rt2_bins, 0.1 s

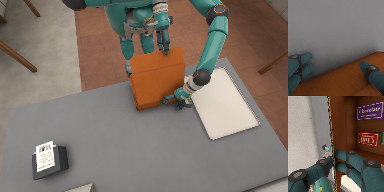R 489 43 287, 74 0 -68, -68 1 -74, 0, tips 0 -8 144, 12 6 146, -12 6 145. L 662 50 50, 13 -49 -86, -22 -86 46, 81, tips 0 49 146, 12 -48 147, -12 -49 147. Base. Camera 873 -139 753, -39 8 -92, 23 97 -1

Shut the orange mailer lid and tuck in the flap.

0 127 128 125 128 114 128 255 128 128 128 128 128 128 128 128 128 128 128 128 128 128 128 91 128 128 128 128 128 128 128 128 128 128 128 128
